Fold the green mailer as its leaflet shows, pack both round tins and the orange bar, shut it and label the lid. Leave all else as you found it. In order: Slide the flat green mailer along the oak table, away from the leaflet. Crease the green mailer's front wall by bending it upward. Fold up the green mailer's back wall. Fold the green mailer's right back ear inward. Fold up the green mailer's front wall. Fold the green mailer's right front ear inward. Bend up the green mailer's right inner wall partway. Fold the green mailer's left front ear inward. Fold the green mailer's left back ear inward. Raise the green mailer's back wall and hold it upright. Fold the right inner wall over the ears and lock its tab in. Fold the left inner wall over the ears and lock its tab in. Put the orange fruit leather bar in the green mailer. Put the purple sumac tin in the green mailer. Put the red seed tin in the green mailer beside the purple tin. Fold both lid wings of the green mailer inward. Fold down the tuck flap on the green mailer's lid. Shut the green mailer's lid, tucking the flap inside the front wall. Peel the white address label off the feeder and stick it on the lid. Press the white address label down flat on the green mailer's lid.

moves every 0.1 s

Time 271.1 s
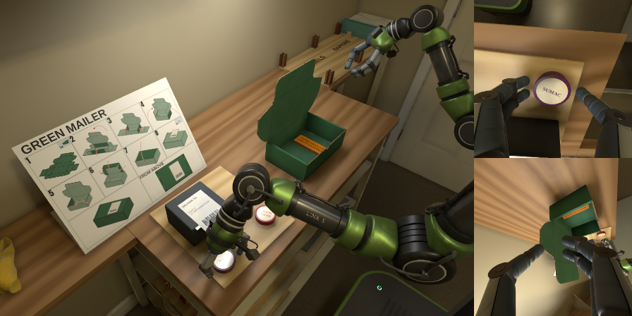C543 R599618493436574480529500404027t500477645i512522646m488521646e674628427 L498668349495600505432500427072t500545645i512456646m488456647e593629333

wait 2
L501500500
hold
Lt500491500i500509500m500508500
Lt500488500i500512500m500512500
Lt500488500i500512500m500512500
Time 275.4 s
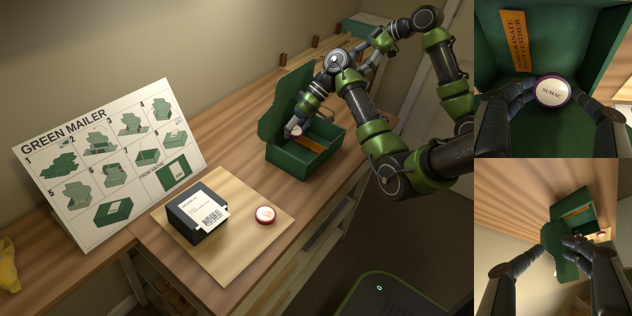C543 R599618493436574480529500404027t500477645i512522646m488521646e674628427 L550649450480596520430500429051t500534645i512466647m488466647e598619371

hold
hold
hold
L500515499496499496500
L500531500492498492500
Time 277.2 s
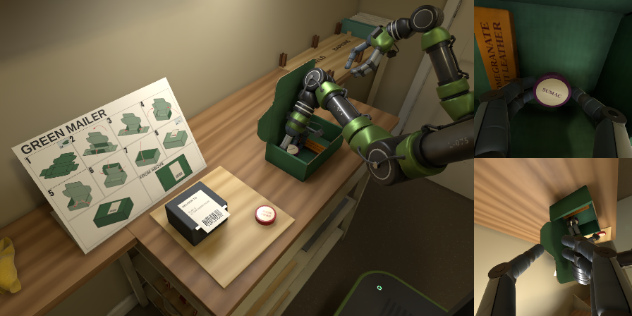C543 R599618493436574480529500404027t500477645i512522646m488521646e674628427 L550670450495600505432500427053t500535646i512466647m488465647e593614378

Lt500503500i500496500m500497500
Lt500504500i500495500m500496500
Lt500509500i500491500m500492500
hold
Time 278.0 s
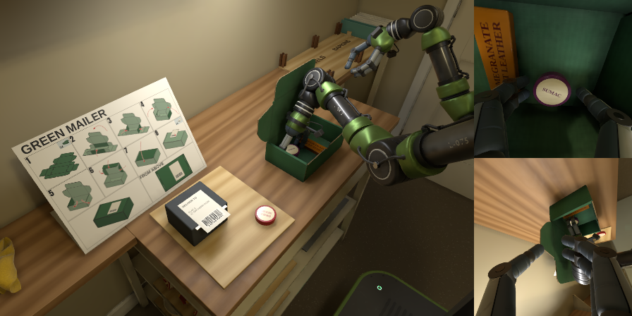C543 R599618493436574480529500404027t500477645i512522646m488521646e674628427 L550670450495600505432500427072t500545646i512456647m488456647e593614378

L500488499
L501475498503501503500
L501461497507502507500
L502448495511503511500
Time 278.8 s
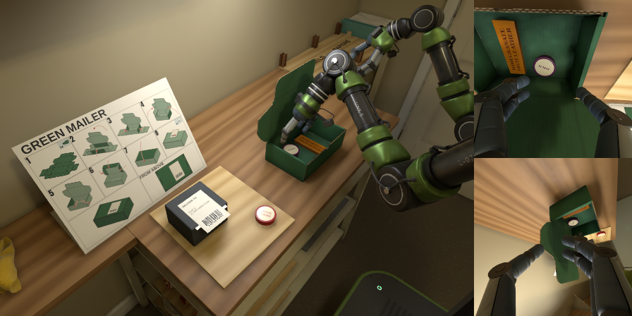C543 R599618493436574480529500404027t500477645i512522646m488521646e674628427 L547646441481596521427501431072t500545646i512456647m488456647e598621367

L476487424498505500500
L475493421496505498500
L473496421495506496500
L472498421493507495500
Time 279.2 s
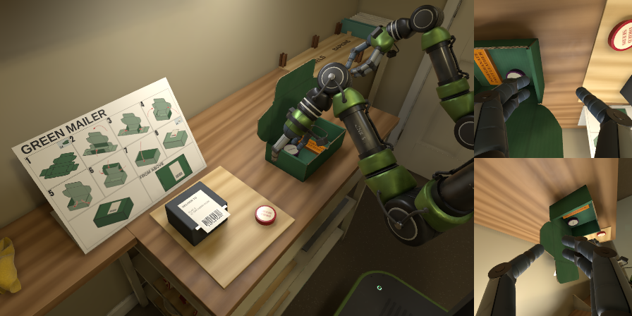C543 R599618493436574480529500404027t500477645i512522646m488521646e674628427 L539644417485597519423501436072t500545646i512456647m488456647e598627351

L470500422492507495500
L468502423491508494500
L468506427490508494500
L472520439491508495500
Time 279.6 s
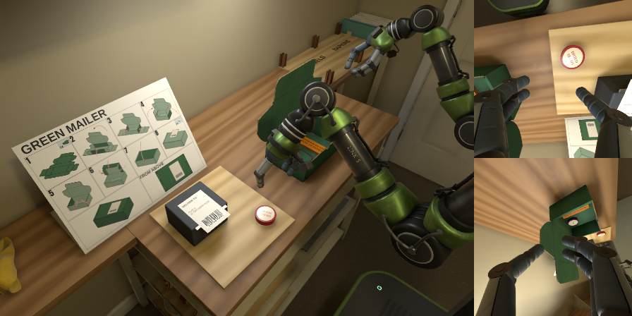C543 R599618493436574480529500404027t500477645i512522646m488521646e674628427 L528645392493599511418500443072t500545646i512456647m488456647e599629341

L480532455493506496500
L489530473
hold
hold
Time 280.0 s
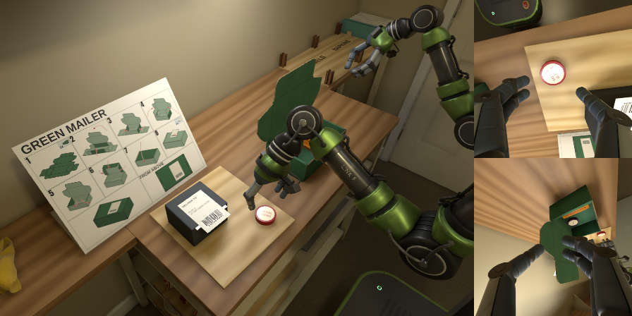C543 R599618493436574480529500404027t500477645i512522646m488521646e674628427 L524653383496600506415500447072t500545646i512456647m488456647e601630336

hold
hold
hold
L501512498
L502525497
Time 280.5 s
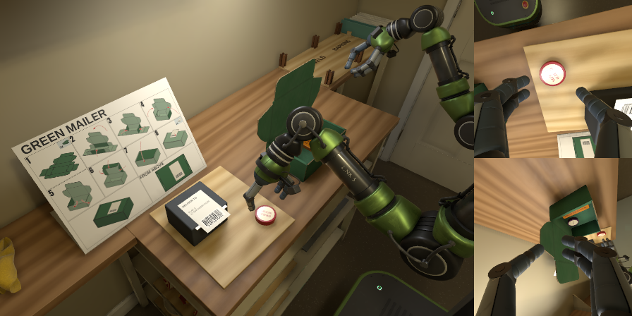C543 R599618493436574480529500404027t500477645i512522646m488521646e674628427 L524654383496600506416500446072t500545646i512456647m488456647e601630336

L503534497
L503535498
L502530499
L501525499
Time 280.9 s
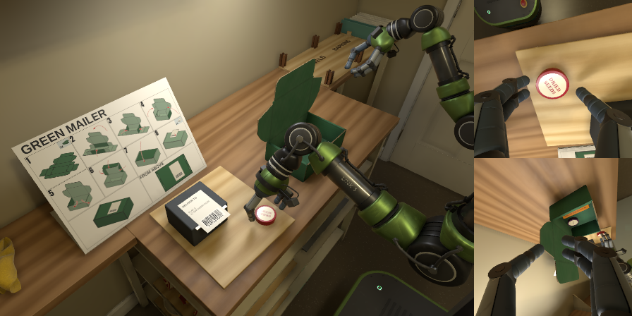C543 R599618493436574480529500404027t500477645i512522646m488521646e674628427 L525665383496600506416500446072t500545646i512456647m488456647e604630333

L501515499
hold
L501502499
hold
hold
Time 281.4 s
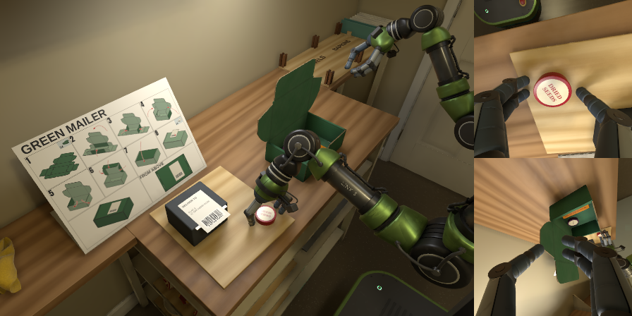C543 R599618493436574480529500404027t500477645i512522646m488521646e674628427 L525669383496600506416500446072t500545646i512456647m488456647e605630332

Lt500492500i500508500m500508500
Lt500488500i500512500m500511500
Lt500488500m500512500
Lt500488500i500512500m500512500
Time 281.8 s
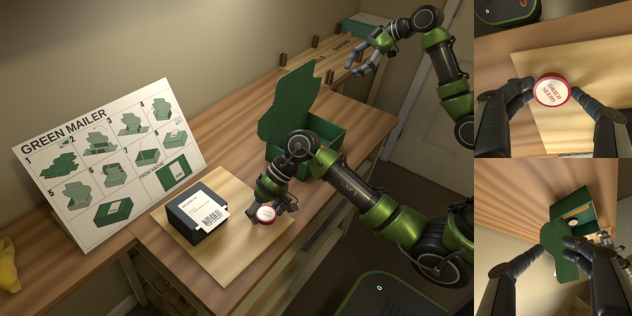C543 R599618493436574480529500404027t500477645i512522646m488521646e674628427 L525669383496600506416500446054t500535646i512464647m488465647e605630333

Lt500500499i500512500m500501500
Lt500497499i500501499m500503499
Lt500493498i500502499m500506498
Lt500489498i500502499m500508498
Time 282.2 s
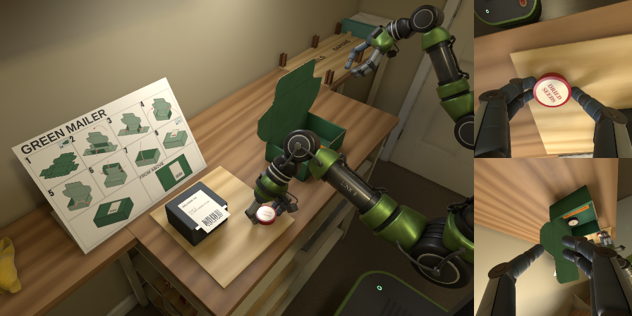C543 R599618493436574480529500404027t500477645i512522646m488521646e674628427 L525669383496600506416500446052t500534645i512466646m488465647e605630333

Li500503499
Li500505500m500509499
L500497499
L500492499
L500478499
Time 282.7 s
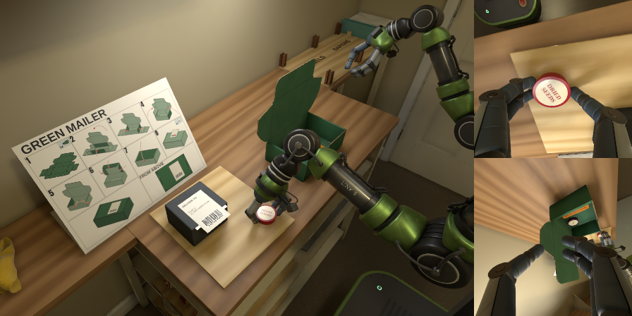C543 R599618493436574480529500404027t500477645i512522646m488521646e674628427 L525668383496600506416500446051t500534645i512466647m488465647e605630333

L500458500
L503442505501499501500
L508434515502498501500
L516444531504496503500
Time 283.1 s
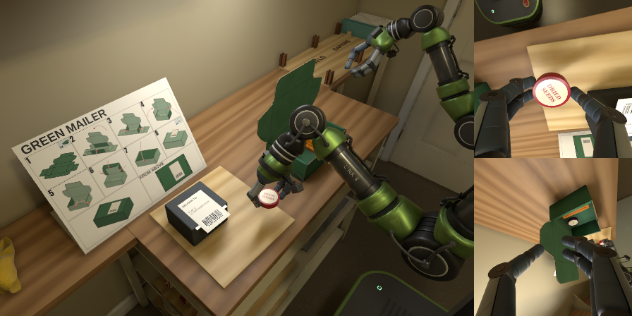C543 R599618493436574480529500404027t500477645i512522646m488521646e674628427 L526650385495600507416500445051t500534645i512466647m488465647e602630336

L524462549507494505500
L532480563509493506500
L538491569510492507500
L542497570510493506500
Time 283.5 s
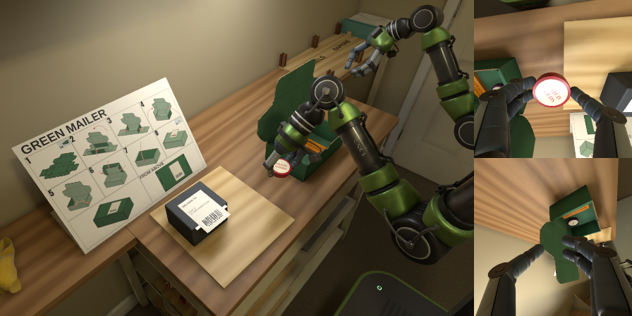C543 R599618493436574480529500404027t500477645i512522646m488521646e674628427 L536643405487598516421499439051t500534645i512466647m488465647e600629343

L545501567510495506500
L547502564510496505500
L549504561509498505500
L548508557508498504500
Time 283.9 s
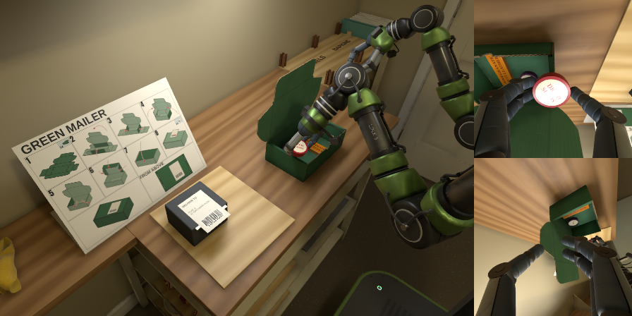C543 R599618493436574480529500404027t500477645i512522646m488521646e674628427 L551644426480595524424501435051t500534645i512466647m488465647e602628350

L545516552506498502500
L535518539
L521513523
L510506510
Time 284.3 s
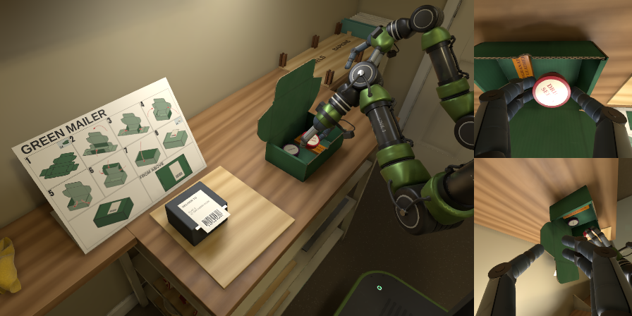C543 R599618493436574480529500404027t500477645i512522646m488521646e674628427 L561649439478594527425502434051t500534645i512466647m488465647e604626355

hold
hold
hold
L500515499497499496500
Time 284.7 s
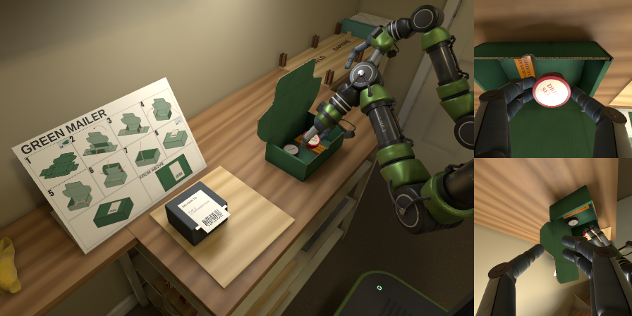C543 R599618493436574480529500404027t500477645i512522646m488521646e674628427 L562649439479594528425502434051t500534645i512466647m488465647e605626356

L499531500493499491500
L498545500488498488500
L498550500487498487500
L499543500489497490500
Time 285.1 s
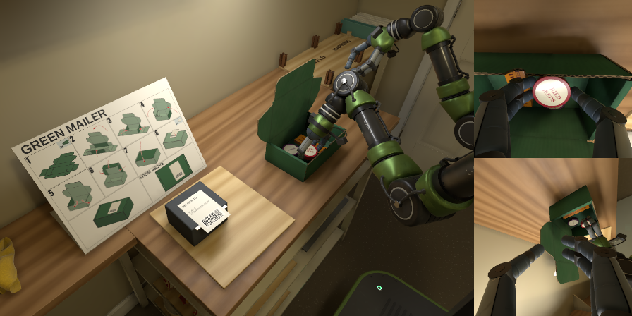C543 R599618493436574480529500404027t500477645i512522646m488521646e674628427 L561664439490598516427503432051t500534645i512466647m488465647e602625360

L500531499492497493500
L500517499
hold
hold
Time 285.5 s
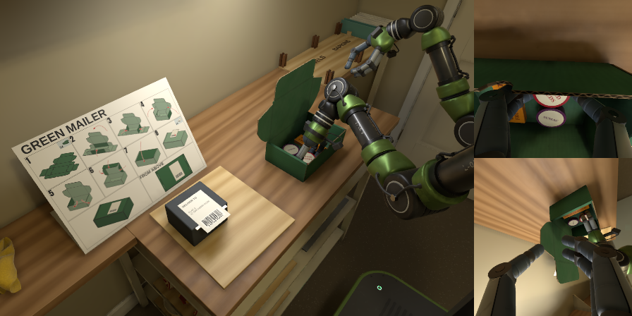C543 R599618493436574480529500404027t500477645i512522646m488521646e674628427 L561670439494599510428503430051t500534645i512466647m488465647e601623363

hold
hold
Lt500496499i500503499m500505499
Lt500501500i500501500m500501500
Lt500502500i500498500m500498500
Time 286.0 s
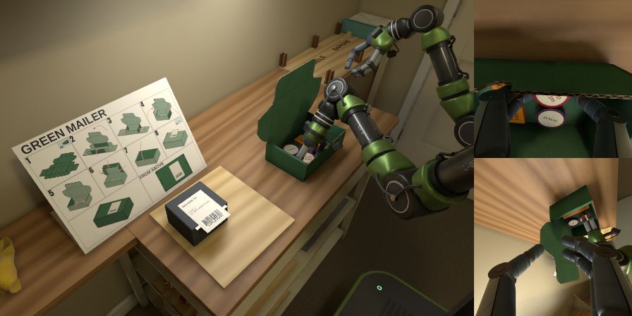C543 R599618493436574480529500404027t500477645i512522646m488521646e674628427 L561670439494599510428503430052t500535645i512466647m488465647e601623363

Lt500502500i500497500m500497500
Lt500503500i500495500m500496500
Lt500506500i500494500m500495500
Lm500497500
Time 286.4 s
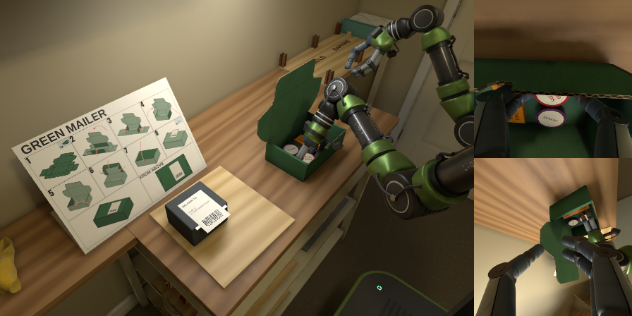C543 R599618493436574480529500404027t500477645i512522646m488521646e674628427 L561670439494599510428503430060t500538645i512462647m488461647e601623363

hold
Li500499500
hold
L500498499
L500497499
L501491499502501501500
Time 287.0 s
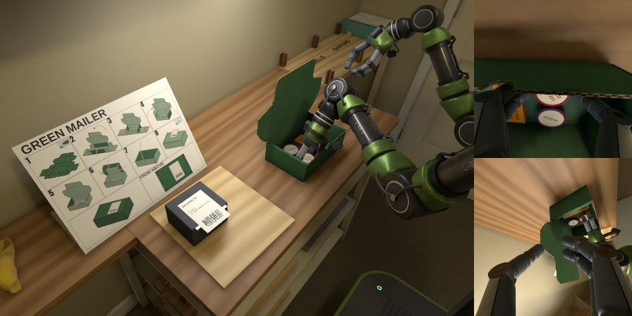C543 R599618493436574480529500404027t500477645i512522646m488521646e674628427 L561670439494599510428503430065t500542645i512459647m488460647e601623363

L501483498504503502500
L501471497507504505500
L501458497510503509500
L502449496512502512500
